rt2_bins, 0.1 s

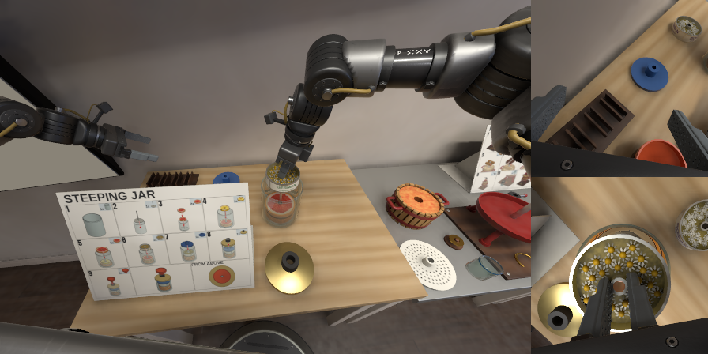R 524 -9 208, 7 19 -98, 94 -33 0, 17. L 595 438 207, 49 -59 -64, -77 -64 1, 110. Base. Head 5 45. Camera 131 8 578, 70 6 -71, 9 -100 0

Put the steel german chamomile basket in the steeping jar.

0 128 128 121 128 128 128 255 128 128 128 128 128 128 0 128 128 128 128 128
